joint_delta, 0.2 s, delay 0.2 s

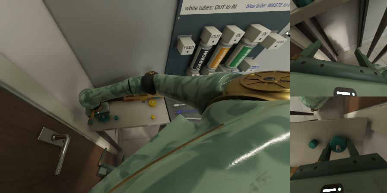R joints 61 8 -84 67 87 -94 113, 473 -25 834, 1 0 -100, 40 92 0, 48. L joints -20 8 -26 82 127 -17 22, 285 34 726, 68 -62 -39, -73 -52 -46, 110. Torso joints 401. Base. Head -39 54. Camera 102 -46 1428, 46 -37 -81, -63 -78 0

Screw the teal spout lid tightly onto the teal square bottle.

R533568509618556436507490 L500500500500499501500500 B500500500
